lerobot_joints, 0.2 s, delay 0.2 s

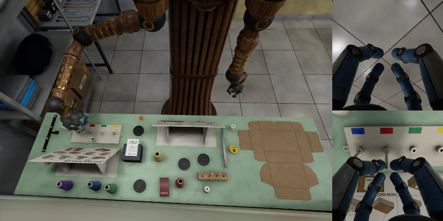R joints 102 72 -104 91 71 -77 -52, 426 -753 917, 0 0 -100, 71 71 0, 21, tips 0 -20 179, 20 0 179, 0 21 179, -20 0 179. L joints 91 -1 49 50 1 -50 -51, -178 441 426, 0 0 -100, 0 -100 0, 30, tips 0 24 178, 25 0 179, 0 -25 179, -25 0 179. Torso joints 474. Base. Camera 845 -108 1975, -46 -7 -89, -6 100 -5
{"right_j1.pos": 102.0, "right_j2.pos": 72.0, "right_j3.pos": -103.5, "right_j4.pos": 90.7, "right_j5.pos": 71.3, "right_j6.pos": -77.2, "right_j7.pos": -52.1, "right_grip.pos": 11, "right_thumb_x.pos": 0.0, "right_thumb_y.pos": -20.2, "right_thumb_z.pos": 179.3, "right_index_x.pos": 20.1, "right_index_y.pos": -0.1, "right_index_z.pos": 179.0, "right_middle_x.pos": 0.1, "right_middle_y.pos": 20.5, "right_middle_z.pos": 179.3, "right_ring_x.pos": -20.4, "right_ring_y.pos": 0.4, "right_ring_z.pos": 179.1, "left_j1.pos": 91.5, "left_j2.pos": -0.7, "left_j3.pos": 49.2, "left_j4.pos": 50.4, "left_j5.pos": 0.5, "left_j6.pos": -50.1, "left_j7.pos": -51.1, "left_grip.pos": 15, "left_thumb_x.pos": 0.0, "left_thumb_y.pos": 24.4, "left_thumb_z.pos": 178.4, "left_index_x.pos": 24.6, "left_index_y.pos": 0.0, "left_index_z.pos": 178.7, "left_middle_x.pos": 0.0, "left_middle_y.pos": -24.7, "left_middle_z.pos": 178.8, "left_ring_x.pos": -24.5, "left_ring_y.pos": -0.1, "left_ring_z.pos": 178.7, "t1.pos": 474.1, "forward.pos": 0.0, "left.pos": 0.0, "turn_left.pos": 0.0}

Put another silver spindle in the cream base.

{"right_j1.pos": 101.1, "right_j2.pos": 74.1, "right_j3.pos": -102.2, "right_j4.pos": 101.2, "right_j5.pos": 71.9, "right_j6.pos": -81.4, "right_j7.pos": -41.9, "right_grip.pos": 11, "right_thumb_x.pos": 0.0, "right_thumb_y.pos": -20.1, "right_thumb_z.pos": 179.3, "right_index_x.pos": 20.5, "right_index_y.pos": -0.1, "right_index_z.pos": 178.4, "right_middle_x.pos": 0.1, "right_middle_y.pos": 20.5, "right_middle_z.pos": 179.2, "right_ring_x.pos": -20.3, "right_ring_y.pos": 0.4, "right_ring_z.pos": 178.3, "left_j1.pos": 91.5, "left_j2.pos": -0.7, "left_j3.pos": 49.3, "left_j4.pos": 50.4, "left_j5.pos": 0.5, "left_j6.pos": -50.0, "left_j7.pos": -51.1, "left_grip.pos": 15, "left_thumb_x.pos": 0.0, "left_thumb_y.pos": 25.3, "left_thumb_z.pos": 178.3, "left_index_x.pos": 24.6, "left_index_y.pos": 0.0, "left_index_z.pos": 178.7, "left_middle_x.pos": 0.0, "left_middle_y.pos": -24.7, "left_middle_z.pos": 178.8, "left_ring_x.pos": -24.6, "left_ring_y.pos": -0.1, "left_ring_z.pos": 178.7, "t1.pos": 474.2, "forward.pos": 0.0, "left.pos": 0.0, "turn_left.pos": 0.0}
